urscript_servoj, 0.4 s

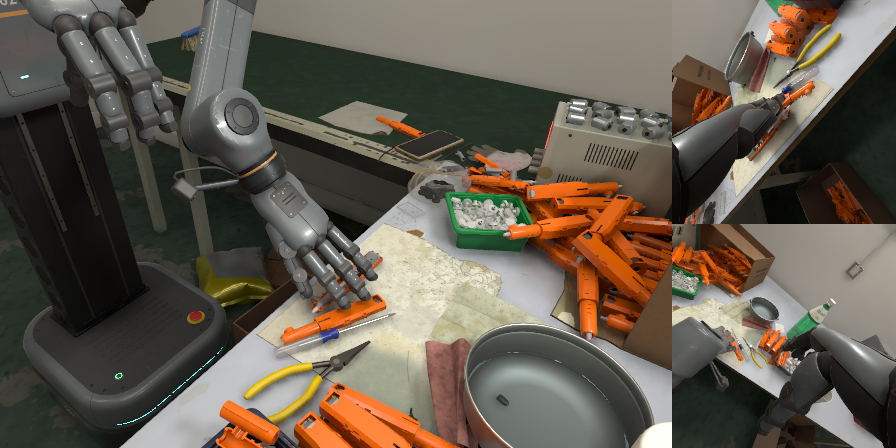R joints 59 65 -31 124 65 -98 60, 559 -175 1036, 0 0 -100, 100 0 0, 96, tips 17 -13 122, 29 106 124, 6 107 125, -18 107 121. L joints 111 22 -125 87 80 -49 86, 635 -9 771, -10 26 -96, -99 6 12, 28, tips 59 -103 74, 33 -142 97, 6 -153 101, -22 -144 97. Torso joints 519. Camera 956 -388 1192, -46 67 -57, 82 58 2
servoj([1.0385, 1.1366, -0.5346, 2.1565, 1.1261, -1.7094, 1.0409]) # right
rq_move(0) # right
set_thumb([0.017, -0.013, 0.122]) # right
set_index([0.029, 0.106, 0.124]) # right
set_middle([0.006, 0.107, 0.125]) # right
set_ring([-0.018, 0.107, 0.121]) # right
servoj([1.9425, 0.3790, -2.1835, 1.5218, 1.3964, -0.8553, 1.4991]) # left
rq_move(179) # left
set_thumb([0.059, -0.103, 0.074]) # left
set_index([0.033, -0.142, 0.097]) # left
set_middle([0.006, -0.153, 0.101]) # left
set_ring([-0.022, -0.144, 0.097]) # left
set_torso([0.519])

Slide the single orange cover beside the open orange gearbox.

servoj([1.0387, 1.1361, -0.5355, 2.1552, 1.1256, -1.7089, 1.0403]) # right
servoj([1.9248, 0.3697, -2.1836, 1.5075, 1.3927, -0.8514, 1.5056]) # left
rq_move(181) # left
set_thumb([0.058, -0.103, 0.074]) # left
set_middle([0.006, -0.152, 0.101]) # left
set_ring([-0.022, -0.143, 0.098]) # left
